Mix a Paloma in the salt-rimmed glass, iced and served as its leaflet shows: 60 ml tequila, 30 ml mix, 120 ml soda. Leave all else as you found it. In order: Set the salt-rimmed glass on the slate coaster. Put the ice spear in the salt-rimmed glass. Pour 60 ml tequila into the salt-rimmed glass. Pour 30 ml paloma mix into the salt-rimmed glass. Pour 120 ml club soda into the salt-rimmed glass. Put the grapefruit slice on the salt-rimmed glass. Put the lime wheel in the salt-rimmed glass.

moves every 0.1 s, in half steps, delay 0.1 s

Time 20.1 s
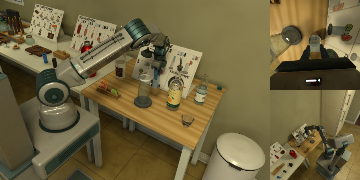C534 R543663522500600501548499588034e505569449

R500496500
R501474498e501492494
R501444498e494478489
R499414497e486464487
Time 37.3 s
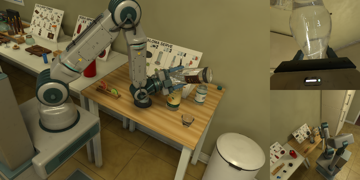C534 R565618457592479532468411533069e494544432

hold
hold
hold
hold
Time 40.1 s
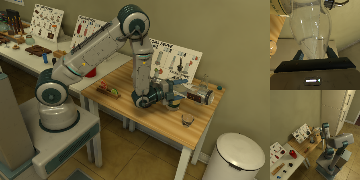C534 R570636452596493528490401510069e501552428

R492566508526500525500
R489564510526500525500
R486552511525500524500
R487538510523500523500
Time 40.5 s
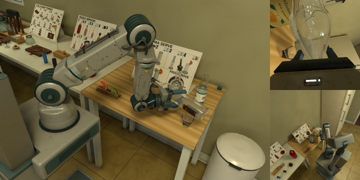C534 R568650454596506528509401490069e507559426

R487514510525500524500
R484496511525498524500
R483480514520498520500
R483474514515500515500
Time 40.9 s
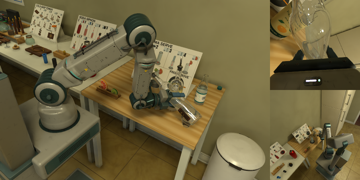C534 R566654456593519531528408471069e507557421

R489480510509500508500
R497490503502500501500
R501496498
R500496500
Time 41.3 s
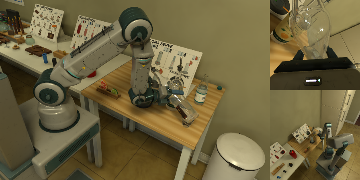C534 R564651458592523532534412466069e503552419

R497492503
R487476514502502501500
R475458528507502505500
R460438546510504507500
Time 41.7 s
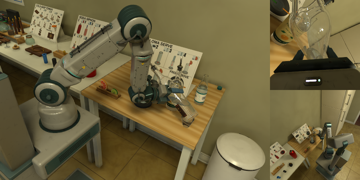C534 R563648460592523531534413464069e502550420

R455426554512506507500
R452420560511506509500
R450420561513504510500
R450420561514504508500
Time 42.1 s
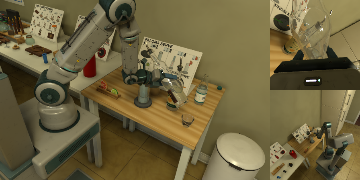C534 R553633472591528530540420454069e488537423

R452424564513502510500
R456434577514498513500
R458448586517494516500
R463470600518486519500
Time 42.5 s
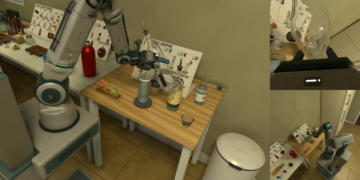C534 R543619487588534532547431445069e470526425

R470488605518480519500
R474506604515476520500
R478518602514474519500
R472528599514474519500
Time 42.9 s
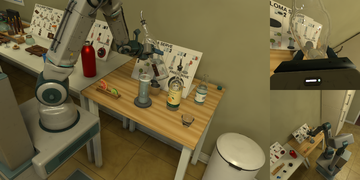C534 R537618509576542550565447445069e469526427

R465534596514472519500
R452538590511470520500
R442540584509470519500
R431542579507470518500
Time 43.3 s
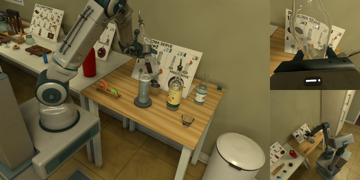C534 R529626530557547568582464456069e481534431

R423546576505470518500
R420546570505468518500
R417546566505468518500
R417546564504470517500
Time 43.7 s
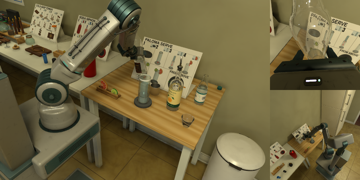C534 R513637547533550580594477475069e493545435

R417548566504470515500
R415548566506470516500
R416546562505470518500
R422542558504472517500
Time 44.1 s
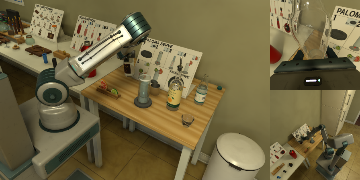C534 R496647561509549587599490495069e504561442

R430538550503474512500
R453538532503482508500
R477540512502492505500
R493530501
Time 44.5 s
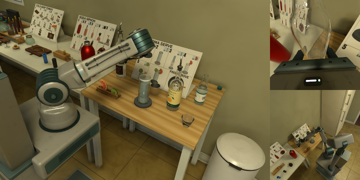C534 R484656571491548587599498511069e510578449

R498522499501500503536
hold
R499508497
R498504499
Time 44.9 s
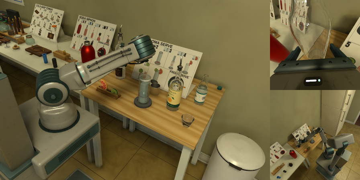C534 R483660571490547588599500511105e512585449

hold
R498500499
hold
hold
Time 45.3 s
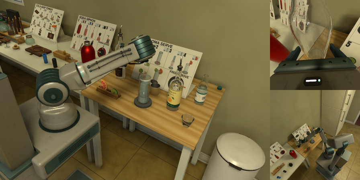C534 R483660571490547588599500511105e512585449

hold
R504486476
R507470449
R514456423
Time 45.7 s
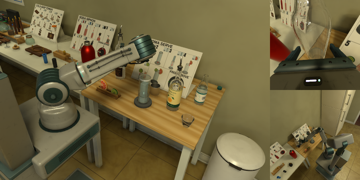C534 R483659568490547588599500511105e512584448

R518450409
R526452405500502500500e506446402
R537456405499504502503
R549460408498506504500
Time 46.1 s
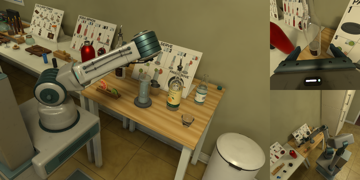C534 R488649549492547588600500509105e514573430

R560466408498510504500
R561470409498510504500
R561472411498508504500
R563478410498508504500
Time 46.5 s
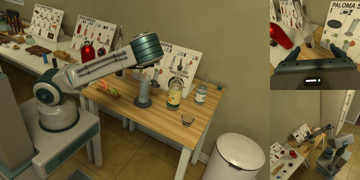C534 R500641529496548588600503503108e513567406

R566484409499508502500
R566490409499506502500
R566496409497502501500
R567504407496502500500
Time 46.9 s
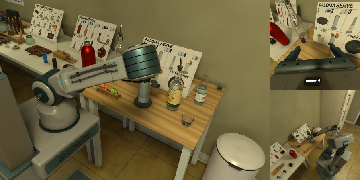C534 R514638509500549587600504498108e509567383

R567508407
R569512412497500501500e476538420
R573516416497500501500
R580522421
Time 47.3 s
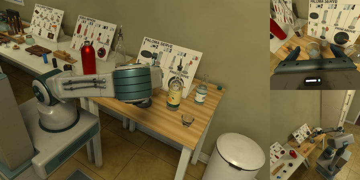C534 R528640489500551586600504497108e503573365

R581526428501502498500
R585532439506502496500
R592536448508502497500e507584473
R594540458509502495500e512588483
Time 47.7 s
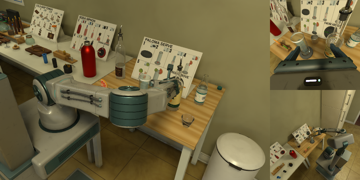C534 R546646474502549587600503496108e500584354

R591540466509504495500e515586496
R575534478509504495500
R556526487508502497500
R528514495
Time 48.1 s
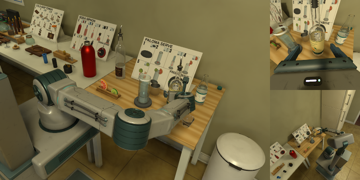C534 R564654468505543590600500495108e503602352

R510504498
hold
R501500498
R501502503
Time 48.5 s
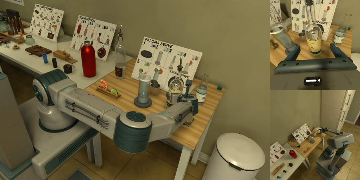C534 R566655467505542591600500495108e504606353

R499510522500502500500
R496520544
R496530564
R499534574
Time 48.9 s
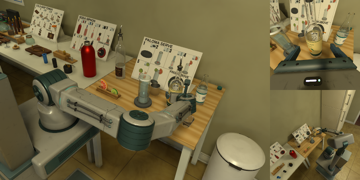C534 R566658473506542591600500494108e506607356

R500534574
R503530564
R503522547
R504514530
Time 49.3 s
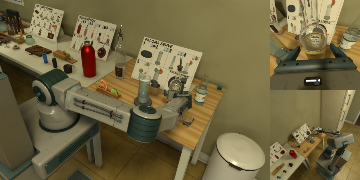C534 R566665488505542591600500494108e513611367

R500508515
Re501506503
R500500500
R501498498500502500500
